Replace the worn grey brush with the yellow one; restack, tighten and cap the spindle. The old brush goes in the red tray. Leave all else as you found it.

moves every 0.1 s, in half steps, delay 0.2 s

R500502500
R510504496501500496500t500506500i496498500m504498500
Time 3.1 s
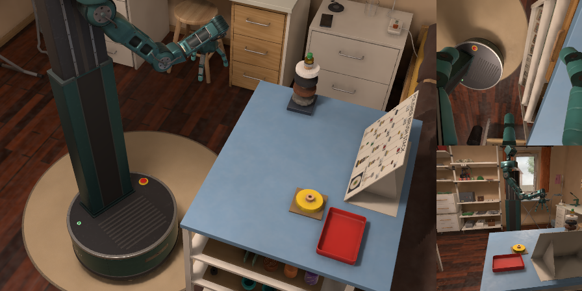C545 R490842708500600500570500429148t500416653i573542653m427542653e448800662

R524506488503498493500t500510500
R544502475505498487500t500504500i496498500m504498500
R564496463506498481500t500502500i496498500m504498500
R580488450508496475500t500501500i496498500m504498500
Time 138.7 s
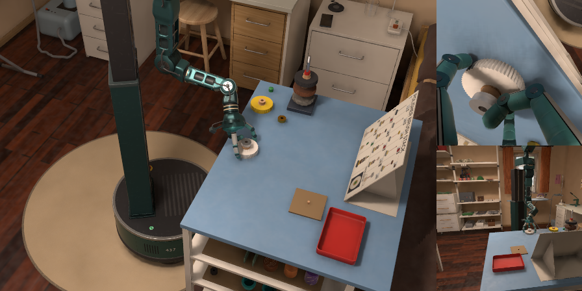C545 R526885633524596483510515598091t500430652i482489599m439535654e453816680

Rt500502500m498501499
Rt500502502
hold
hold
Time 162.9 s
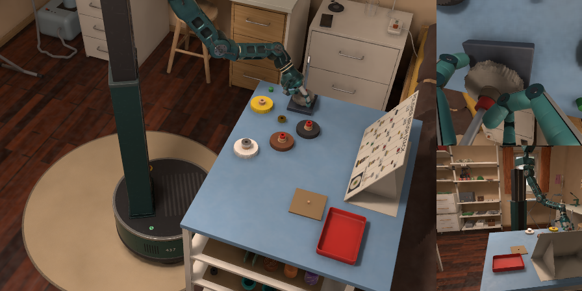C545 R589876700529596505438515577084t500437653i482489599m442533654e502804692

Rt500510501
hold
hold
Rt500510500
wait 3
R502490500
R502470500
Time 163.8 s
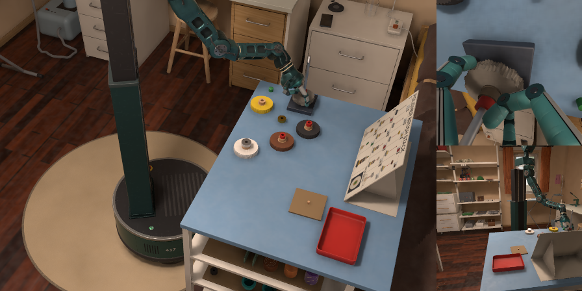C545 R589876700529596504438515577081t500440654i482489599m444532654e502804692

R502444500
R500422500
R500412500
R500412500
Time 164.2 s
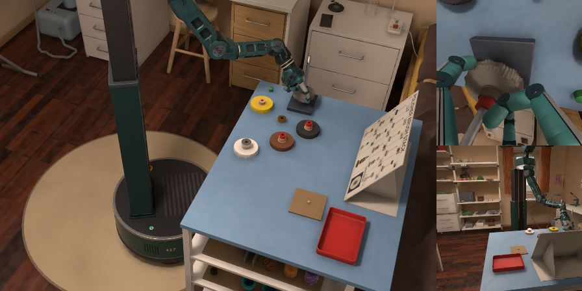C545 R589869700529596504438515577081t500440654i482489599m444532654e500805691

R502412500
R502410500
R502410500
R500412500
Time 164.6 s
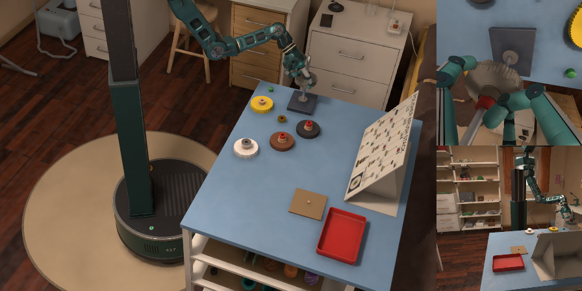C545 R589847700529596504438515577081t500439654i482489599m444532654e500805691

R502412500
R500414500
R500414500
R498420498
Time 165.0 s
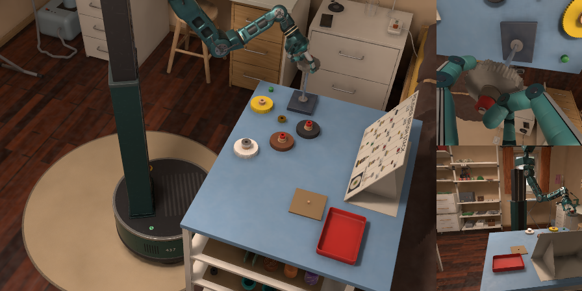C545 R589827700529596505438515577081t500439654i482489599m444532654e505802693

R482438489500502500500
R465462477500504500500
R441492462500508500500
R425514452500510500500
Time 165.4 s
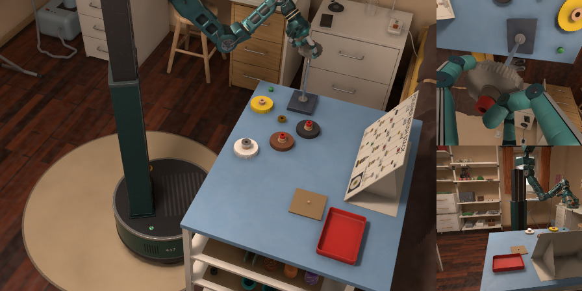C545 R586811698529596504439515578081t500439654i482489599m444532654e508800693

R418532448500512500500
R416544447500512502500
R421560452500512502500
R431574458500512500500
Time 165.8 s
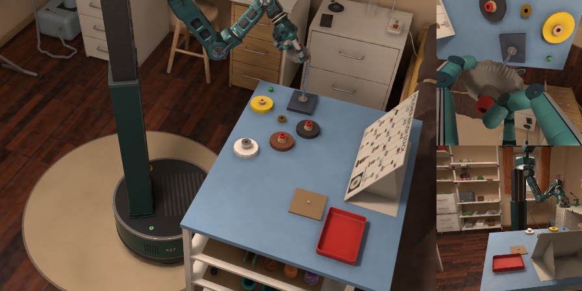C545 R570815688530595502446515583081t500439654i482489599m444532654e494809687

R437584462500512500500
R441590464500512502500
R443592464500514502500
R445590466498512500500
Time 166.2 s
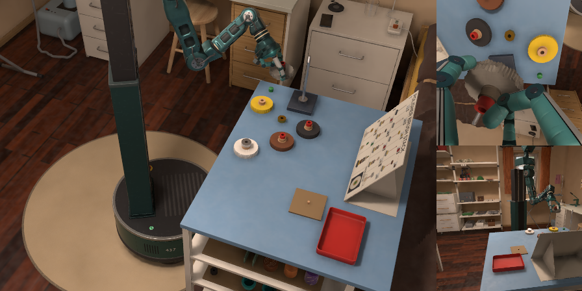C545 R555831678529596500453514587081t500439654i482489599m444532654e473815681

R443590466498512500500
R443590466500512500500
R445592466500512500500
R449590468500512500500
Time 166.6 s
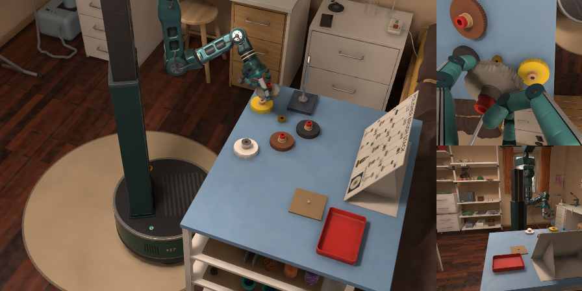C545 R543850671529596497461514591081t500439654i482489599m444532654e455816677

R461592477500508500500
R474592485498506498500
R488584494
R498572500500500500500
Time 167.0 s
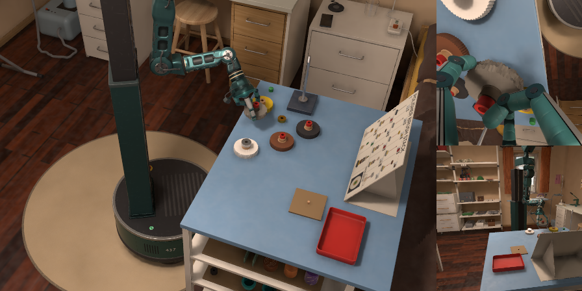C545 R533870665528596495468514594081t500439654i482489599m444532654e445815676

R502552500
R500532500
R498516500
hold
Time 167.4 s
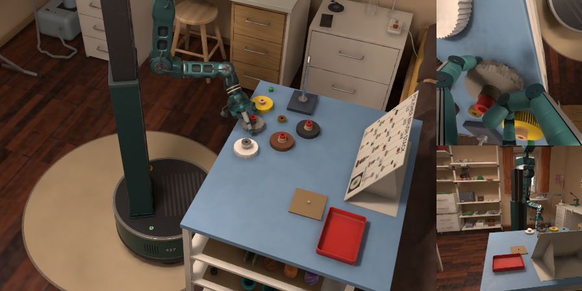C545 R532883664528596495469514594081t500439654i482489599m444532654e447815677

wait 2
Rt500497501m494503500
Rt500487500m495503500
Rt500486500
Rt500486499m495503500
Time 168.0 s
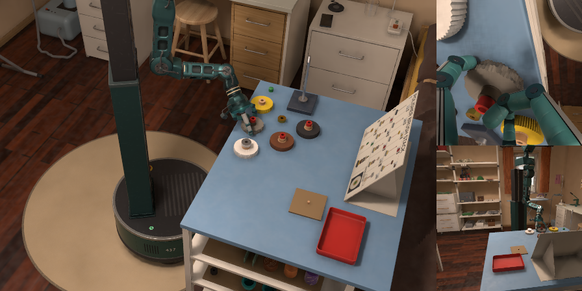C545 R532884664529596495469515594083t500438655i482489599m442533654e447815677

Rt500492499m494503500
Rt500495499m494503499
Rt500496499m494504499
Rt500497499m494504499
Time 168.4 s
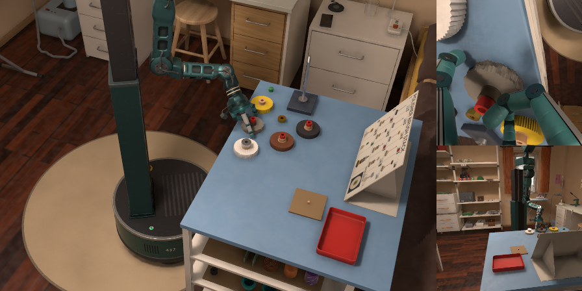C545 R532884664529596495469514594099t500422654i482489599m436537654e447815677

Rm495503499
Rt500498499
hold
hold
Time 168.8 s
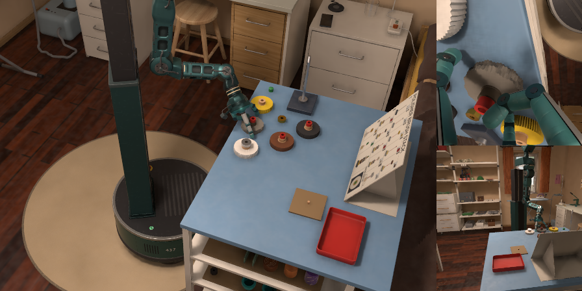C545 R532884664529596495469514594107t500418653i482489599m429541653e447815677

R500482500t500505500i534519549m504498500
R502458500t500511500i543525554m509495500
R502438500500498502500t500513500m509495500
R504430500500496504500t500511499m509495499
R514440498502488514500t500509499i509505503m509495499
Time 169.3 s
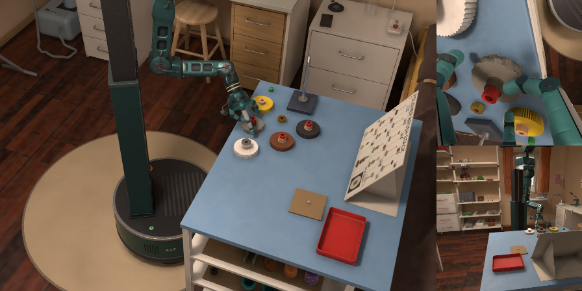C545 R532876664528596495468514594093t500428653i516509649m436537653e446815677

R526462497501480524500t500511500m509495500
R530480495501476528500t500514500m510494500
R530494495501476528500t500516500m511494500
R526500497501478524500t500512500m510494500
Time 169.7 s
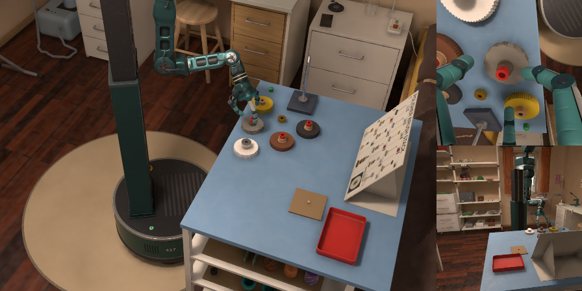C545 R536866664514599498455508589082t500441652i524514652m447531653e454816678

R520500499501482518500t500512500m510494500
R508502498500492510500t500512500m510494500
R502502498500498504500t500512500m510494500
Rt500512500m510494500
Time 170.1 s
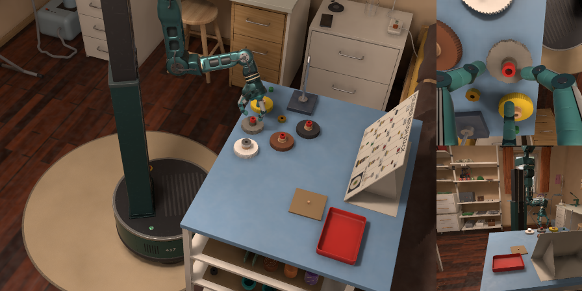C545 R540866663500600500444500583062t500457652i524514652m459524653e464816678

Rt500510500m510494500
Rt500505500m511494500
Ri498499499m502499499
Rt500508498i490494497m508495497
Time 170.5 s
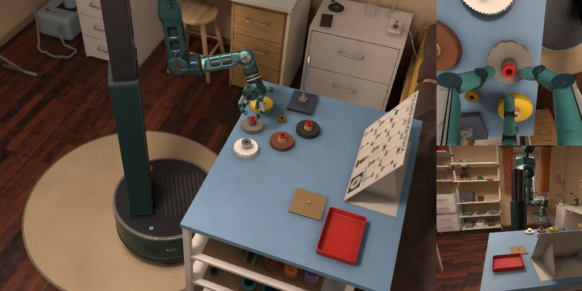C545 R540866663500600500443500582046t500469652i524514652m469518653e465816678

Rt500502500i501500500m503498500
Rt500505498i495497498m507496498
Rt500497501i505503502m500500502
R500504500
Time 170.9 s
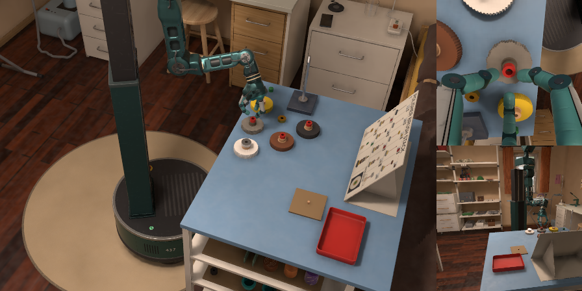C545 R540866663500600500443500582035t500474652i521512651m476514651e465816678

R502520500
R502538500
R502544500
R500540500
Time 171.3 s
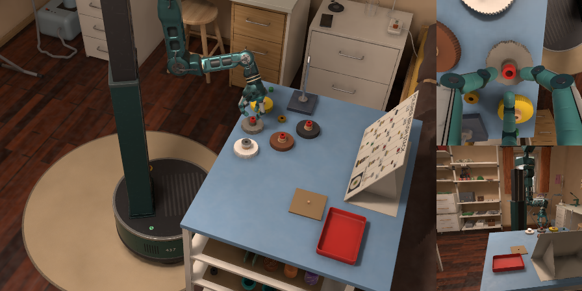C545 R540870663500600500443500582039t500472652i524514653m475514653e465816678

R500526500
R500512500
hold
hold
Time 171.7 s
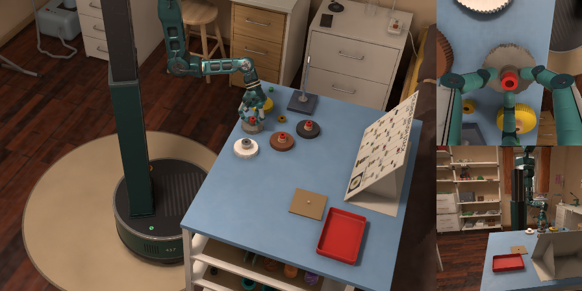C545 R540875663500600500443500582040t500472652i524514653m475514653e464816678

Rt500501500i498499500m502499500
Rt500507500i493496500m507496500
Rt500512500i489494500m511494500
Rt500512500i489494500m511493500
Rt500502499i496498498m504498498
Rt500504498i492496496m508496496
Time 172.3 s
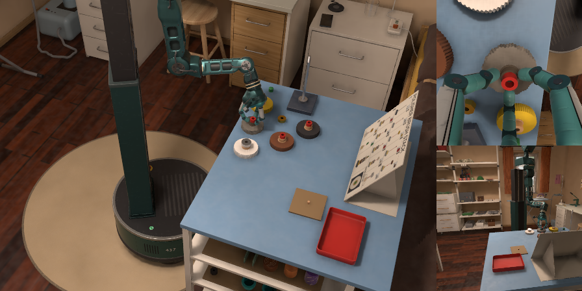C545 R540875663500600500443500582024t500480653i517510653m482510653e464816678

Rt500508496i488493493m512493493
Rt500510496i488493494m513493494
hold
hold
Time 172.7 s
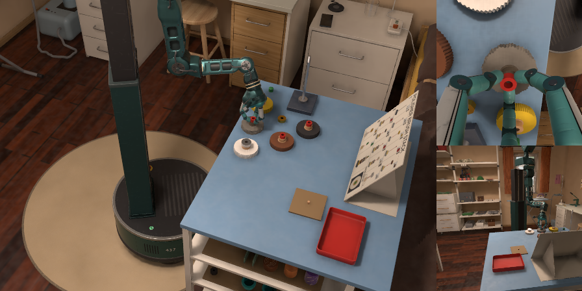C545 R540875663500600500443500582018t500482652i514508652m485509652e464816678

R500480500
R502458504
R505448518500494500500
R513448536500488500500
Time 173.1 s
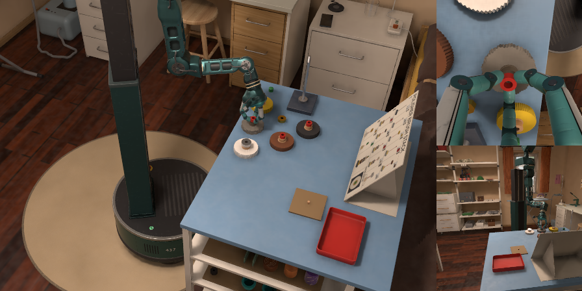C545 R540873663500600500444500583018t500482652i514508652m485509652e464816678

R522466561500480500500
R530488583500472500500
R533500597500468502500
R535502601502466500500
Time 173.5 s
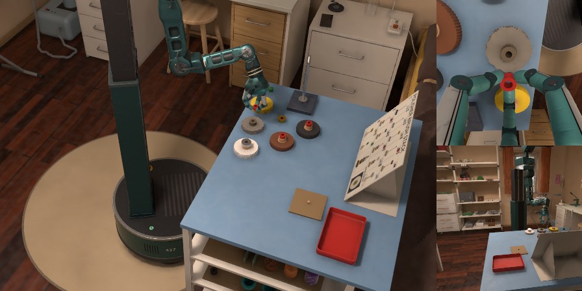C545 R544862673500600500434501575018t500482652i514508652m485509652e468816679

R529506587502472500500
R522512567502478500500
R513522540502486500500
R505528518
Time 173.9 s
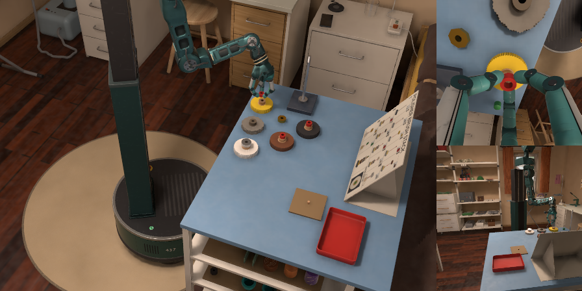C545 R550863693500600499419500559018t500482652i514508652m485509652e475815683

R502520504
Ri489492494m511492494
Ri490492494m511492494
Ri490492494m511492494
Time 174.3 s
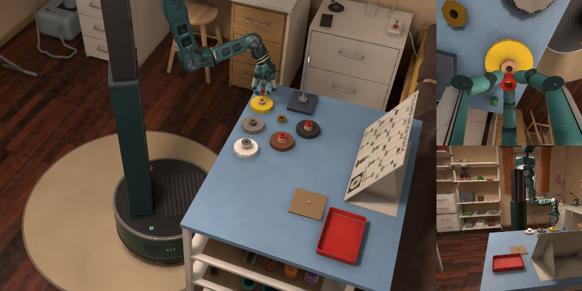C545 R551867697500600500417500555018t500482652i514508652m485509652e475815684

R500506500i490492495m511492494
R498520498i490492495m511492494
R498534498i490492495m511492494
R498536498i490492494m511492494
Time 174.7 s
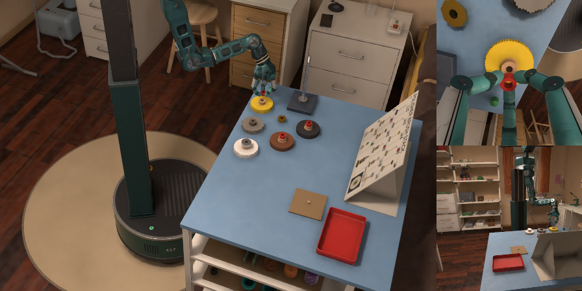C545 R551868697500600500417500555018t500482652i514508652m485509652e475815684

R500530500i490492494m511492494
R500518500i490492494m511492494
Ri490492494m510492494
Ri490492494m510492494
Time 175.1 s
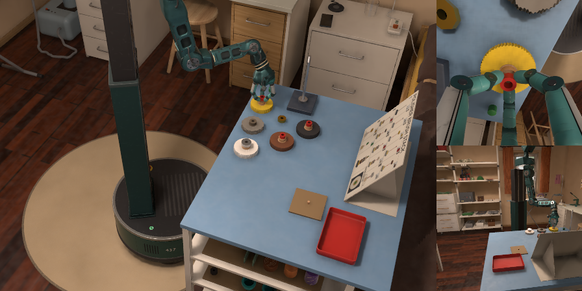C545 R551874697500600500417500555018t500482652i514508652m485509652e475815684

Ri490492494m510492494
Ri490492494m510492494
R500504502i490492494m510492494
R502506502i490492494m510492494
R502508502i490492494m510491494
R502508500t500510495i490492494m510491494
R500506500i491491494m510491494
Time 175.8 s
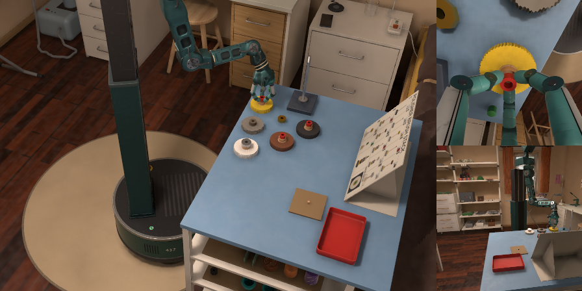C545 R551875697500600500417500555018t500482652i514508652m485509652e475815684

Ri491491494m510491494
Rt500509496i490491494m510491494
Ri490491494m510491494
Rt500507497i493493496m508493496
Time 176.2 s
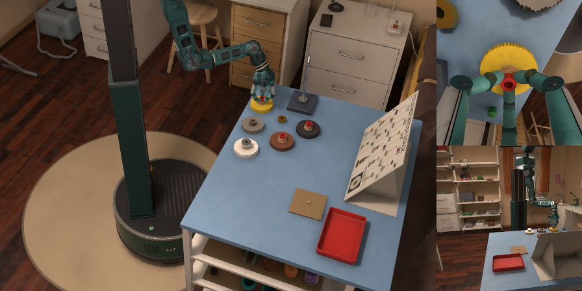C545 R551875697500600500417500555018t500482652i514508652m485509652e475815684

R500504500500498500500t500502499i498498499m503498499
Rt500499500i501500500m499500500
R500504500500500500500t500499500i501501500m499501500
Rt500498500i502501500m498501500
Rt500498500i502501500
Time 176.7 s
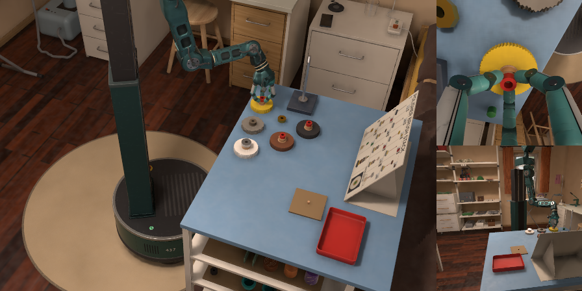C545 R551875697500600500416500555022t500480652i516509652m483510653e475815684

R500500500t500494500i506503500m495503500
R500488500t500489500i510506500m490506500
R500474500t500484500i514508500m486508500
R500460500i513507500m488507500
R500454500t500492500
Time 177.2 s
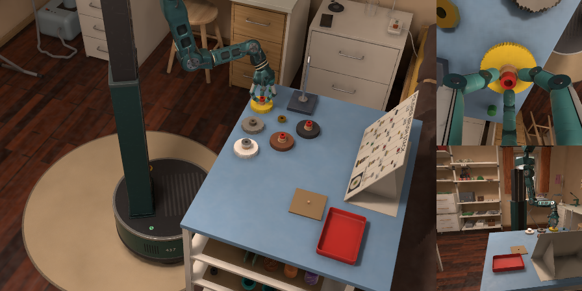C545 R551872697500600500416500555042t500470652i525514652m475514653e474815684

R500464500
R502476500
R502488500
hold
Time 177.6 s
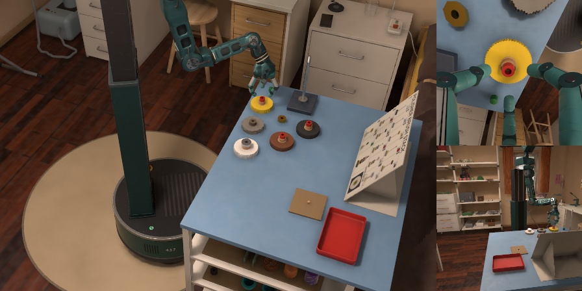C545 R551864697500600500416500555059t500462652i533519652m467519653e475815684

hold
hold
Rt500480501i495497502m487508501
Ri490494498
Rt500480500i487493496m487508501
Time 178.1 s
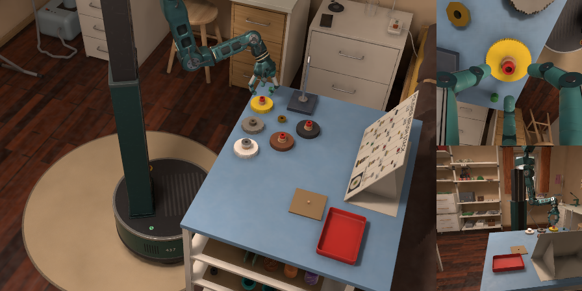C545 R551863697500600500416500555063t500458653i533519653m466520653e475815684

Rt500485499i487493496m486508500
Rt500489500i488493495m486508499
Rt500491500i488493494m486508498
Rt500493500i488493494m489506499
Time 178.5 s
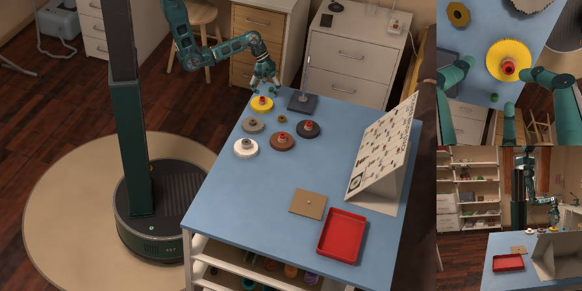C545 R551863697500600500416500555082t500434653i518510649m448530654e475815684

Rt500493500i489494493m492505499
Rt500493500i489494493
Rt500494500i490494492
Ri490494492
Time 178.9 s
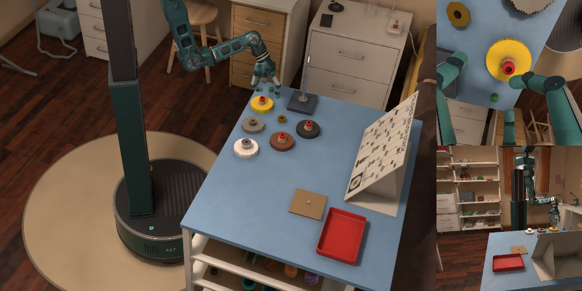C545 R551863697500600500416500555086t500425653i505503641m436537653e475815684

Ri491495491
R498504500500502498500i491495491
R492508498502506492500i492495490
R486512496504512486500i492495490
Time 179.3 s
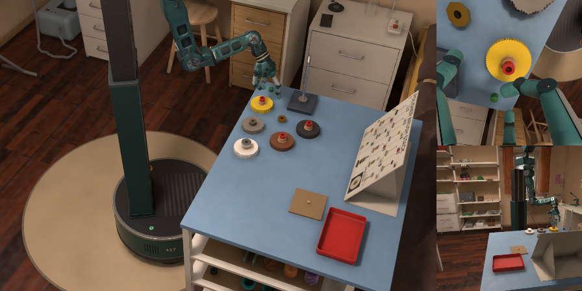C545 R551863697500600500417500555089t500422653i495497632m436537652e475815684

R480514495507516482500i493496489
R478516495507520478500i493496489
R478520493507522478500i494496489
R480520493509520478500i496497490
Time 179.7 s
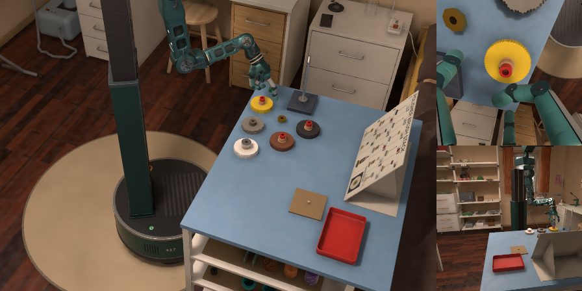C545 R548865696511599503423507563096t500422653i486492620m436537652e468816682

R482516495507516482500i498499492
R486512498504512486500i499500494
R494508500502508492500t500501500i500500495
Rt500503500i500500495
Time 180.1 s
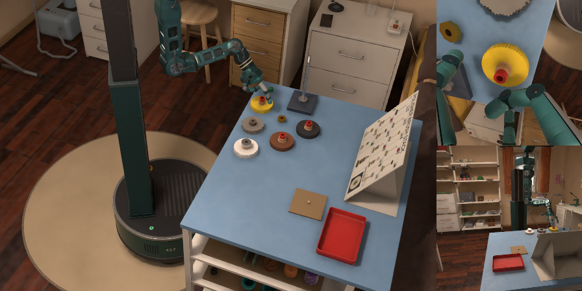C545 R544869695527596506435514574100t500422653i481489608m436537652e457816677

R502504500500500500500i500500495
Ri500500495
Ri501500495
R500504500
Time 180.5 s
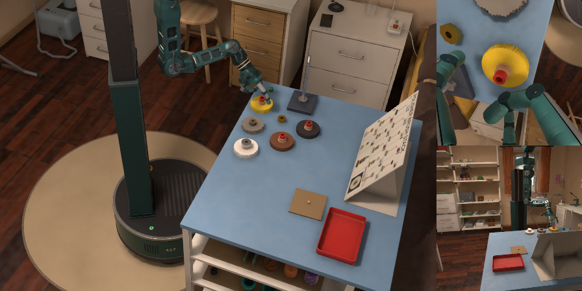C545 R544869695529596506436515575098t500425653i481489602m436537652e456816677

R498520500
R498540500
R500558500
R502564500t500501499
R500554498
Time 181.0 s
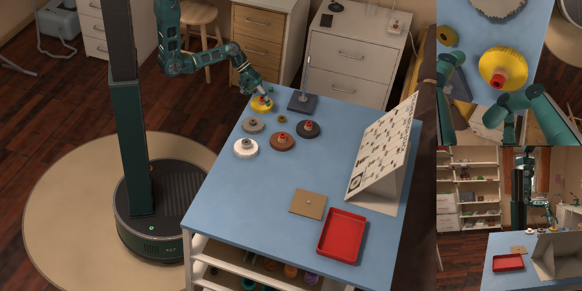C545 R544875695528596506436515575097t500425653i481489599m436537652e457816677

R498538500
R498520500t500502500
Rt500502500
hold
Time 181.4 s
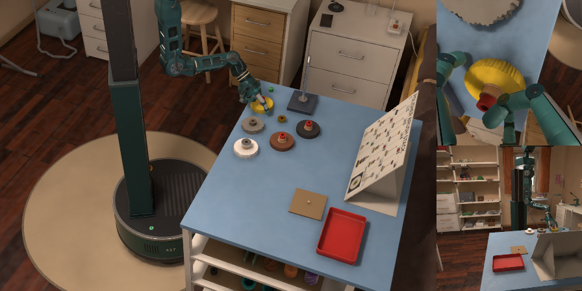C545 R544885695528596506436515575097t500426652i481489599m436537652e458816677

hold
Rt500508501m512493502
Rt500515503m514492502
Rt500515502m514492502
Rt500511501m513492501
